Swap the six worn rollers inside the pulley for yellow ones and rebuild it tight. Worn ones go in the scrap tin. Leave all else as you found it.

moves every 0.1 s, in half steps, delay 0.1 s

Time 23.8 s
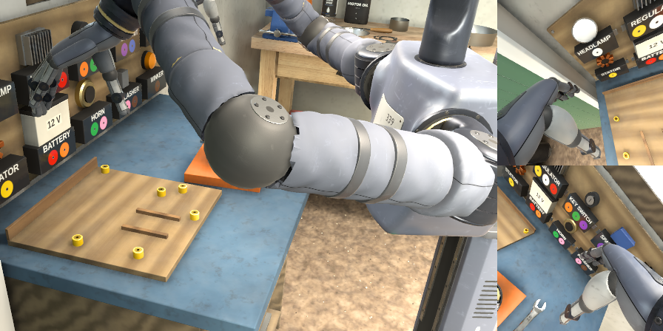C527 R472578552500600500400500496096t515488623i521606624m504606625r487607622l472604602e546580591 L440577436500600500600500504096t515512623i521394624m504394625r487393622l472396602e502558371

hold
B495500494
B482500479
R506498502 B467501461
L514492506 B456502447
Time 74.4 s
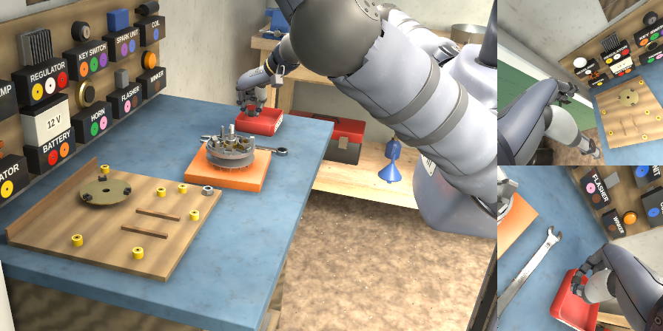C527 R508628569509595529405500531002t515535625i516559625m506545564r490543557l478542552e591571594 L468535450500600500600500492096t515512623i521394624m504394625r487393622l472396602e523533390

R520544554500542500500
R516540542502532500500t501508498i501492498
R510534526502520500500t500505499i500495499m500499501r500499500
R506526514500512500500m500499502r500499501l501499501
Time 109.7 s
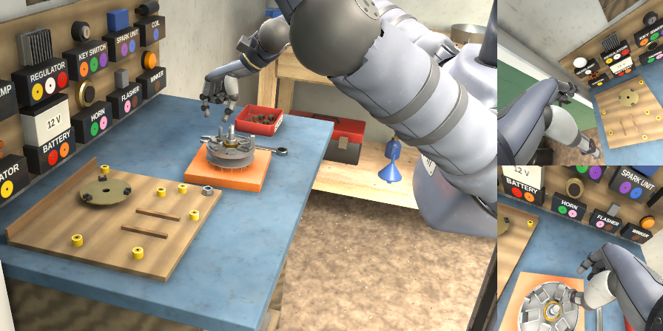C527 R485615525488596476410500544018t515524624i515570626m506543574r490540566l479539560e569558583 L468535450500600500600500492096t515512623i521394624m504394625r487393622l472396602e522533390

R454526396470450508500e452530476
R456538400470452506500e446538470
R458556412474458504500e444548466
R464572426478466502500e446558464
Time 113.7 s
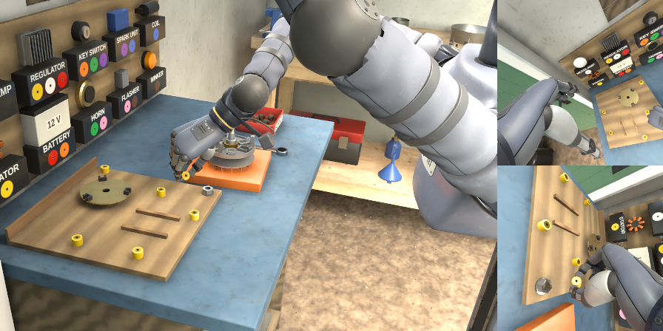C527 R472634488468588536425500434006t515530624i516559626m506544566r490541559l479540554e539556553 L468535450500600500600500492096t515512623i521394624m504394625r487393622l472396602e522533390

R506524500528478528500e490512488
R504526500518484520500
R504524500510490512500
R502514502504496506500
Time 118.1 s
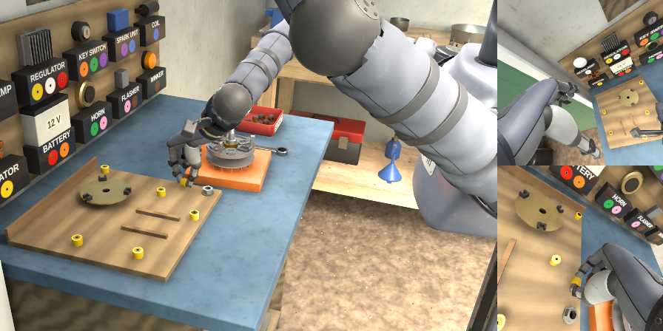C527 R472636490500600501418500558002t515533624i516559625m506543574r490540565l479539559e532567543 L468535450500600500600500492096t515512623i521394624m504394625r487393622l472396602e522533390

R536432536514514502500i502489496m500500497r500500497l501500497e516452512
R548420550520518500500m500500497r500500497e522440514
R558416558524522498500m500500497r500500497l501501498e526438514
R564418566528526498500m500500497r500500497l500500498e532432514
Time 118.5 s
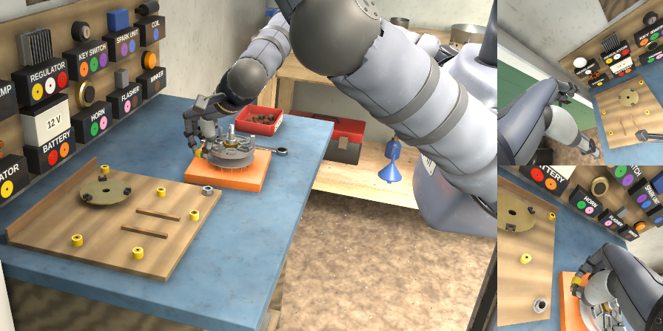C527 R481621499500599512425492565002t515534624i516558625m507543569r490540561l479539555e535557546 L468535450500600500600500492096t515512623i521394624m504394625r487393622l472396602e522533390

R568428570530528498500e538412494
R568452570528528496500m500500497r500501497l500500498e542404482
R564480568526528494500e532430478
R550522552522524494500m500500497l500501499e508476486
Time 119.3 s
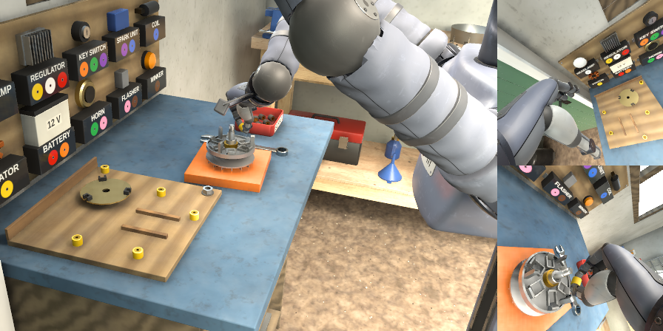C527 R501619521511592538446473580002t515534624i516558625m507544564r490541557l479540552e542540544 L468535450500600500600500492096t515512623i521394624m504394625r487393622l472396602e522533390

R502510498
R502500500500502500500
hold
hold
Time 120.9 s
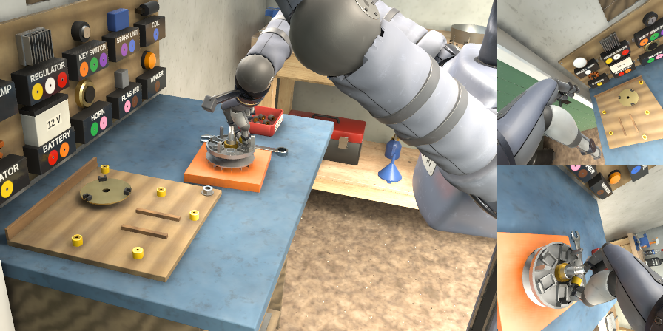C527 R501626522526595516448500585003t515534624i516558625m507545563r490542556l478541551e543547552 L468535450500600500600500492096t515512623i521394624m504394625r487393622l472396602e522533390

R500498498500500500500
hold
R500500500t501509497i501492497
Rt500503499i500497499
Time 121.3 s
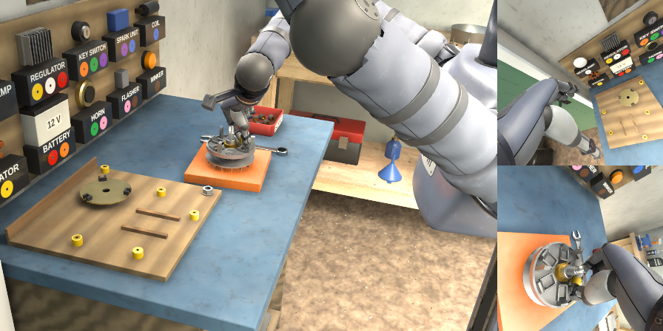C527 R501625521527595516447500585002t516534624i516558625m507545563r490543556l478541551e543547553 L468535450500600500600500492096t515512623i521394624m504394625r487393622l472396602e522533390

R500500500500498500500t500499500i500501500
Rt500498500i500502500
R500494500500502500500t500497500i500503500
R500476500t500496500i500504500e508482498
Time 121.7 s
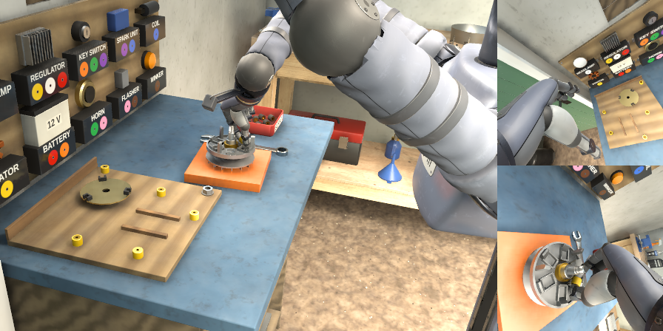C527 R501625521527595516447500585006t515532624i516561625m507545563r490543556l478541551e543547553 L468535450500600500600500492096t515512623i521394624m504394625r487393622l472396602e522533390

R498454498500500502500t500493500i500508500m500498503r500498503l500500503
R490434490496492506500t500494500i499507500m500499503r500497504l500499503
R480428478490484512500m500498508r500498506l501498506
R462442462482474522500t500498500m500499507l500499504
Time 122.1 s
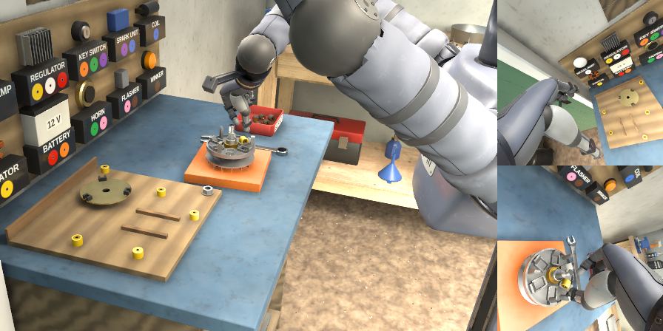C527 R499615520523596515444500583016t515525624i515568625m507544566r490540560l478541554e546542554 L468535450500600500600500492096t515512623i521394624m504394625r487393622l472396602e522533390

R446468450476466530500m499500506l500500503
R436496444470460532500m499501503r500500502l500500502e508512524
R432518442466456532500r500500502e504530530
R432534442462456530500m500500501r500500502e498550536
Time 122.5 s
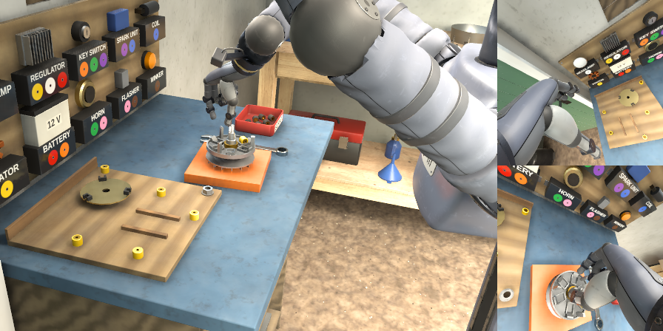C527 R487610509501600500425501566017t515524624i515570625m506543573r490540564l478540558e549541557 L468535450500600500600500492096t515512623i521394624m504394625r487393622l472396602e522533390

R434546444460458526500m500500501r500500502l501500501e494564536
R434556446458458522500e490574532
R434564446458460520500
R438568450460464516500
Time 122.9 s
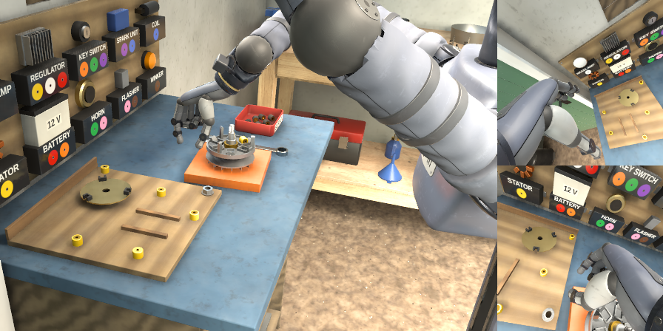C527 R472619495488594469408501539017t515524624i515570625m506543574r490540566l479540559e548553564 L468535450500600500600500492096t515512623i521394624m504394625r487393622l472396602e522533390

R444570456464468512500
R458564470474476508500
R476552480484484504500
R490530490490492502500
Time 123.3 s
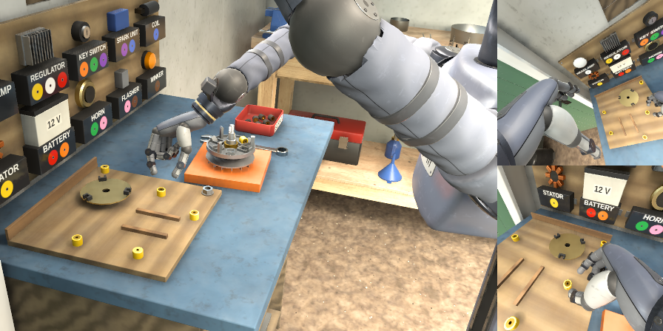C527 R461632486490584447402501519017t515524624i515570625m506543574r490540566l479540559e544570565 L468535450500600500600500492096t515512623i521394624m504394625r487393622l472396602e522533390

hold
hold
hold
R500514488t500503500i500497500e492504490
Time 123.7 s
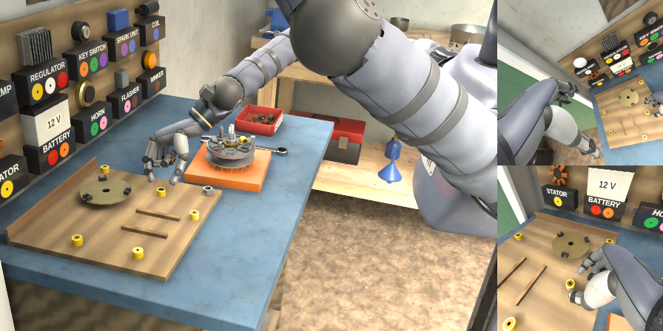C527 R461635486491583445401500517017t515524624i515570625m506543574r490540566l479540559e543573565 L468535450500600500600500492096t515512623i521394624m504394625r487393622l472396602e522533390

R498528476t500504500i500496500e484514480
R500526480t500504500
R500514494t500504500i500496500
Rt500503500i500496500
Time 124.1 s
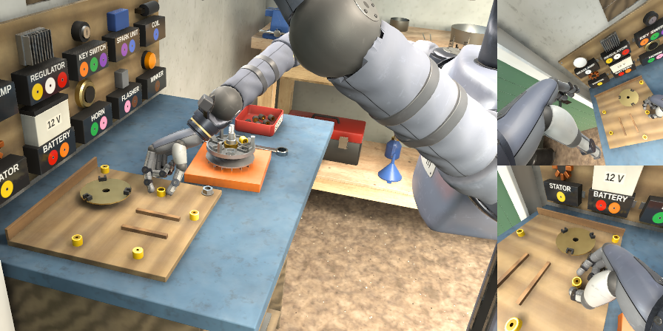C527 R461639482491583445401501517012t515528624i515567625m506543574r490540566l479540559e541575562 L468535450500600500600500492096t515512623i521394624m504394625r487393622l472396602e523534390

Rt500503500i500496500
Rt499503500i500496500
Rt499503500i500496500
Rt500499500i500497500
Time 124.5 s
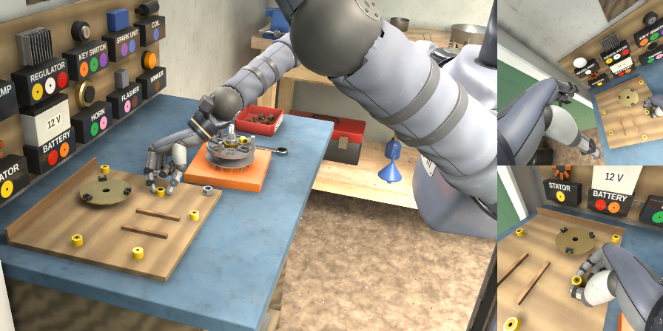C527 R461639482491583445401501517006t515531624i515562625m506543574r490540566l479540559e541576562 L468535450500600500600500492096t515512623i521394624m504394625r487393622l472396602e523534390

Rt501504499i501496499r500500499
Rt501509497i501492497m500500497r500500497l500500498
R500498500502500502500t501507498i501495498
R502486500506498500500t500506499m500500497r500500497l500500497
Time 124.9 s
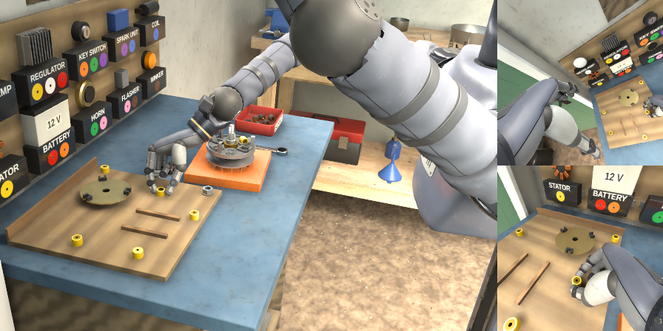C527 R461639483491583445401500517005t515532624i516561625m506543572r490540564l479540558e541576562 L468535450500600500600500492096t515512623i521394624m504394625r487393622l472396602e523534390

R504474498512494498500m500500497r500500497
R508470498528484498500m500500497r500500497l500500498
R512474500544474496500m500500497r500501498l500501498
R514476500556468498500t501506498m500500497r500501498l500501498e484430452
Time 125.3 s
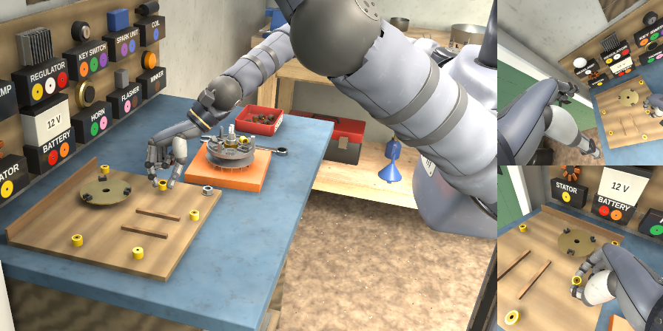C527 R462635483496590457400499509005t515532624i516561625m506544569r490540561l479540555e540570560 L468535450500600500600500492096t515512623i521394624m504394625r487393622l472396602e523534390

R516484500564464502500e484434444
R518490500566462506500r499501499e486442442
R522498500566462510500
R524502500566464516500
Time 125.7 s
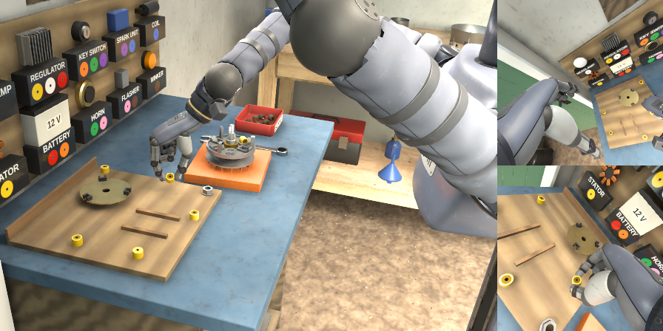C527 R465632485500600496401499485005t515532624i516561625m506544566r490541559l478541554e537556549 L468535450500600500600500492096t515512623i521394624m504394625r487393622l472396602e522533390

R524508502564464520500e490476452
R524512502560464522500e488506474
R522518502554466524500e484536494
R518522502544472522500i501494499e484550504
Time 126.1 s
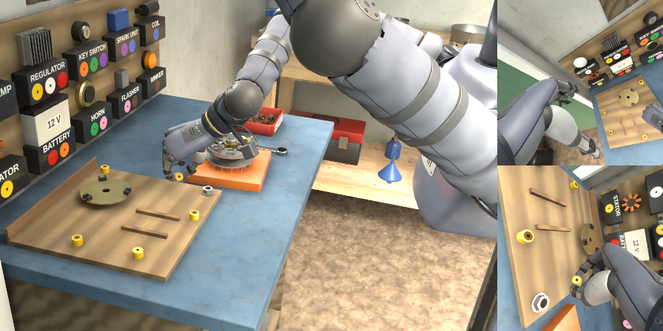C527 R470634487478587544410500456005t515532624i516561625m506544566r490541559l478541554e535551541 L468535450500600500600500492096t515512623i521394624m504394625r487393622l472396602e522533390

R516524504534478520500m500501500e488548508
R512524502522486514500e490538502
R506524502514492510500t501505499i500494498e492522494
R502516500
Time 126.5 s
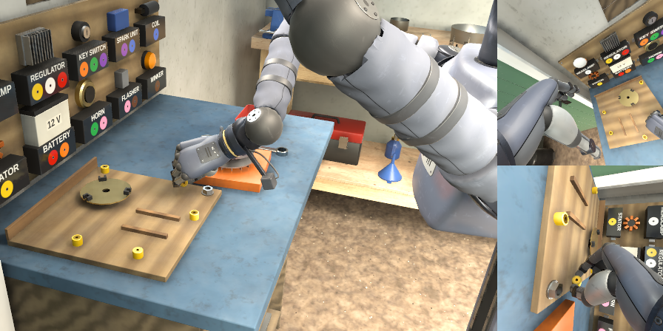C527 R472638488461572557417500444005t515533624i516561626m506544566r490541559l478541554e532561541 L468535450500600500600500492096t515512623i521394624m504394625r487393622l472396602e522533390

hold
hold
hold
R502500502500498500500t500503499i500498499
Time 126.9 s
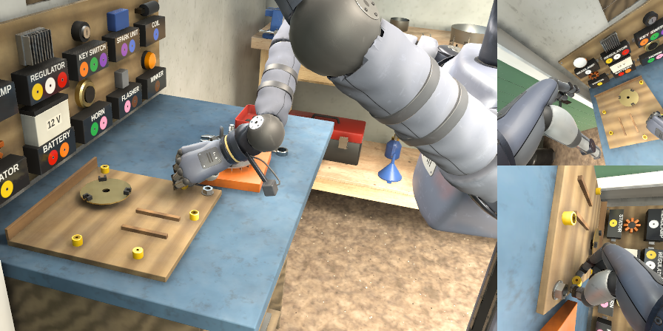C527 R472639488459571558418500443006t516532624i515561625m506544566r490541559l478541554e532562540 L468535450500600500600500492096t515512623i521394624m504394625r487393622l472396602e522533390

Rt500499500i500499500
R500498500t500498500i500501500
R498496500500502500500t500497500i500502500
R498484500496508498500t500496500i500504500
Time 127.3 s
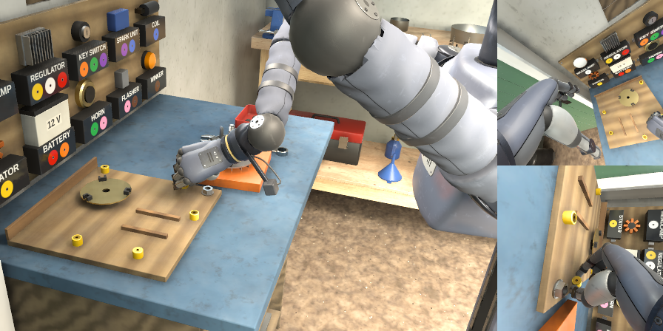C527 R472639488459570558418500442008t515530624i515562625m506545566r490541559l478541554e532562541 L468535450500600500600500492096t515512623i521394624m504394625r487393622l472396602e522533390

R498470500492516496500t500496500i500505500m500500502r500500502l500500501
R496464500486532492500m500498504r500498503l500500502e498510500
R496466502478548490500i500503500m500499505r500498503e494522496
R494474504472560490500t500499500m500500505r500499503l500500502e492518488
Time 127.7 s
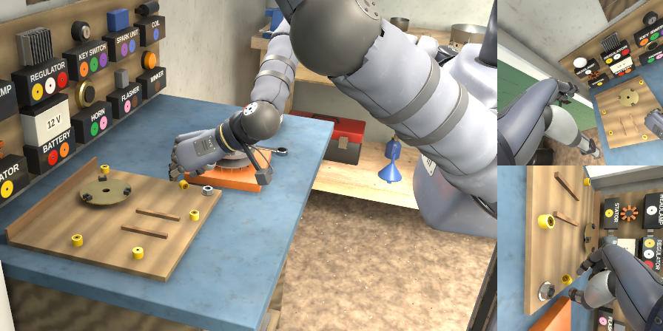C527 R472633488472577558410500457014t515526624i516567625m506543569r490540561l478541555e532562541 L468535450500600500600500492096t515512623i521394624m504394625r487393622l472396602e522533390

R492476504468564492500m500500502e492510482
R494482504468566496500m500500502r500500502l500500502e492512482
R496484508468566500500m500500502r500500502e494512488
R498488508468566504500e496514494
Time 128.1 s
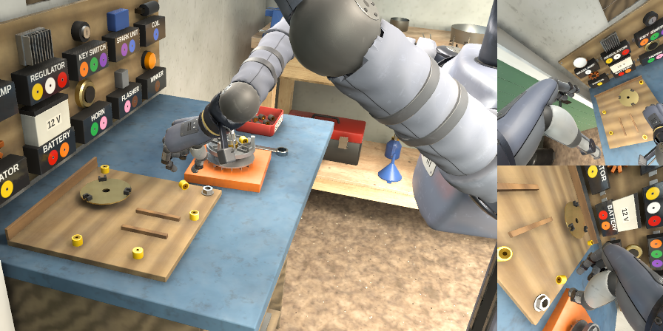C527 R472629489501590544400499504015t515526624i516569625m506543573r490539564l478541557e530565538 L468535450500600500600500492096t515512623i521394624m504394625r487393622l472396602e522533390

R498492508468566508500r500501501e496516496
R498496508470566512500r500501501l501499501e498512498
R500498508472564514500e500504500
R502504508474562518500e500506502
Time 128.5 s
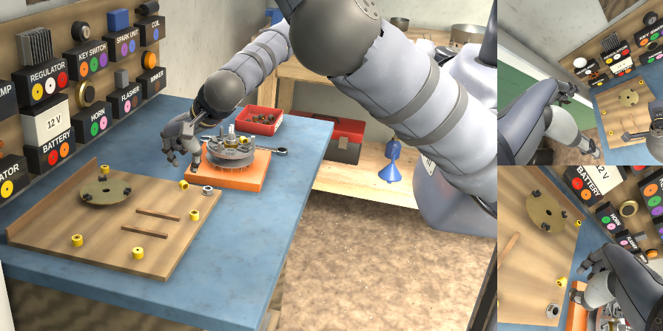C527 R472628490510598518414499551015t515525624i516569625m506543574r490540566l478540558e530568537 L468535450500600500600500492096t515512623i521394624m504394625r487393622l472396602e522533390

R502510506478558520500l500499501
R502520504484546516500
R500524502490530512500
R500516502496514506500
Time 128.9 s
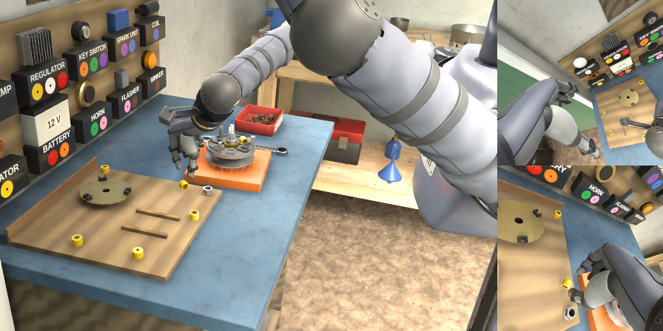C527 R472631490502600501439500579015t515525624i516569625m506543574r490540566l478539559e529571537 L468535450500600500600500492096t515512623i521394624m504394625r487393622l472396602e522533390

Rl501500500
R500500500500500500500
hold
hold
hold
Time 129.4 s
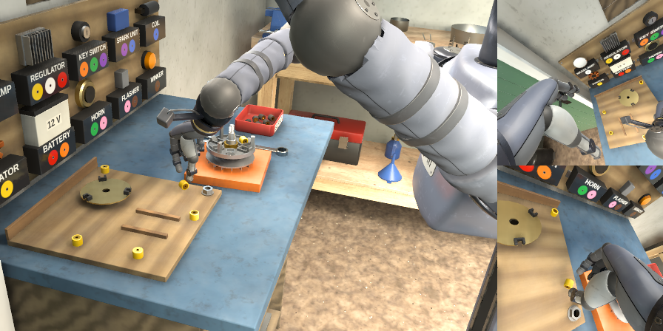C527 R472633490500600500442500582015t515525624i516569625m506543574r490540566l479539559e529573537 L468535450500600500600500492096t515512623i521394624m504394625r487393622l472396602e522533390

hold
R502498498
hold
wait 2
R496518498500498500500t500504500i500496500
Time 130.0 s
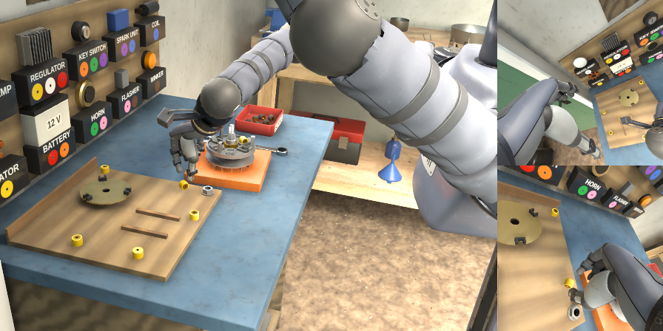C527 R472632490500600500442500581015t515525624i516569625m506543574r490540566l479539559e529573537 L468535450500600500600500492096t515512623i521394624m504394625r487393622l472396602e522533390

R494534494500496500500
R498530496t500504500i500495500
R500516498500498500500t500504500i500495500
Ri500495500
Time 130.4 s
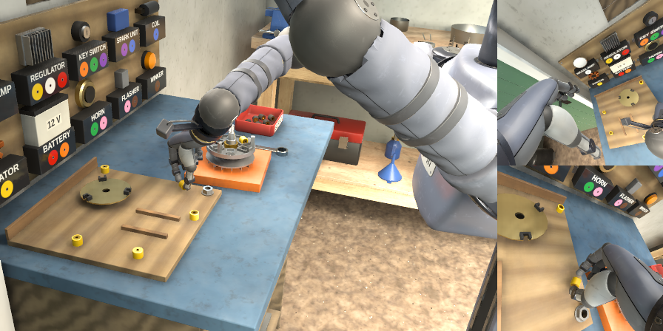C527 R471637489500600500441500580010t515529624i516565625m506543574r490540566l479539559e529575536 L468535450500600500600500492096t515512623i521394624m504394625r487393622l472396602e522533390

Rt500503500i500495500
Rt499503500i500495500
Rt500504500i501495500
Rt500502499i500496499
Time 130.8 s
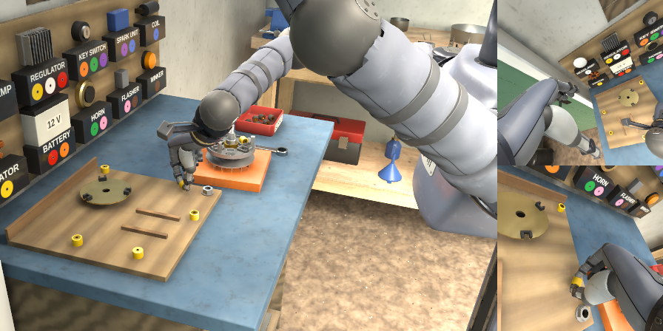C527 R471638489500600500440500580004t515533624i516559626m506543574r490540566l479539559e529576536 L468535450500600500600500492096t515512623i521394624m504394625r487393622l472396602e522533390

R500498500t501507498i501492497m500500498r500500498l500500498
R502488504500496500500t501512496i502488495m500500497r500500497
R506472510502492500500t502513496m500500497r500500497l501500497
R516456522508484498500t502514496i502488496m500500497r500500497
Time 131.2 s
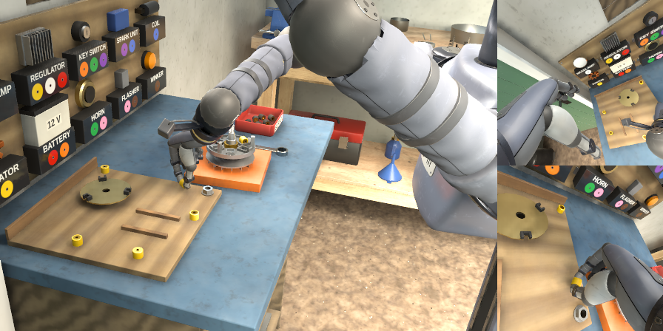C527 R471636489500600500439500579002t515533624i516557625m506544572r490540564l479539558e529575537 L468535450500600500600500492096t515512623i521394624m504394625r487393622l472396602e522533390

R526444534512476498500m500500497r500500497l501501498e520454544
R534434548516464500500m500500497r500500497l500500498e530446560
R542430558520456500500m500500497r500500497l500500498e542442572
R546432562522454502500
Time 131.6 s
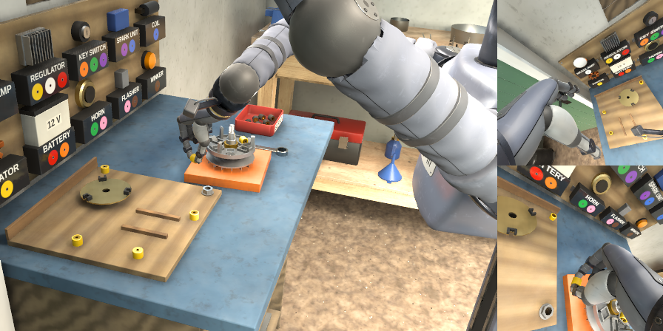C527 R477624498499599510423493564002t515534624i516558626m507544568r490540560l479540555e533567546 L468535450500600500600500492096t515512623i521394624m504394625r487393622l472396602e522533390

R548438566522452504500m500500497r500501497l500501498
R550448568522450506500
R552458570522452508500m500500497l500501498
R550476566520454510500e590492588
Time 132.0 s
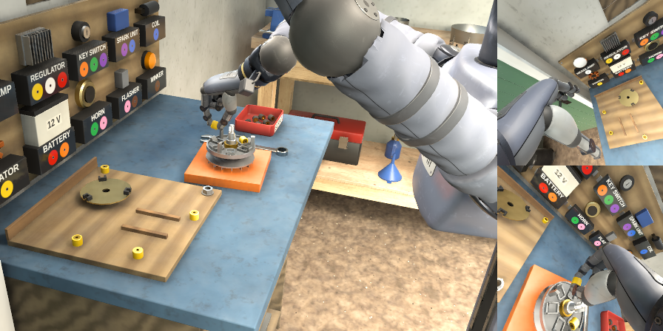C527 R487611513489596525407481530002t515534624i516558626m507544565r490541557l478540552e547557564 L468535450500600500600500492096t515512623i521394624m504394625r487393622l472396602e522533390

R546498560518460510500m500501498r500501499l500501499e588508580
R534528542512470508500e562526554
R520552524506482504500e534534534
R506560510r499502499e508528514
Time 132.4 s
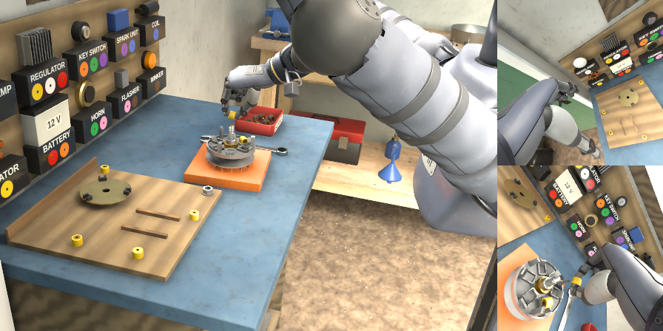C527 R496613524475592530404473502002t515534624i516558626m507545563r490542556l478541551e564559581 L469535450500600500600500492096t515512623i521394624m504394625r487393622l472396602e522533390

R500552502e494526504
R500528498500500500500e492516498
hold
R502500500
